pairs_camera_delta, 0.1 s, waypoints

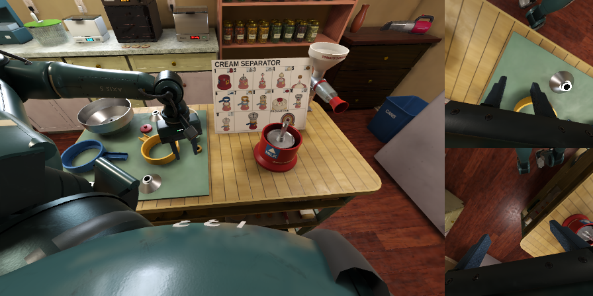R 362 55 170, 0 67 74, -86 -38 34, 110. L -113 15 522, 4 72 69, -94 26 -23, 45. Base. Head 31 48. Camera 526, 0 -67 -74

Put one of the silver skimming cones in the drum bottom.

R: rotation rx=+0.0 ry=+0.0 rz=+0.0 | L: position x=-48 y=+23 z=+4 rotation rx=-0.1 ry=-0.3 rz=+0.1 | head pan=-0.1 tilt=+0.0
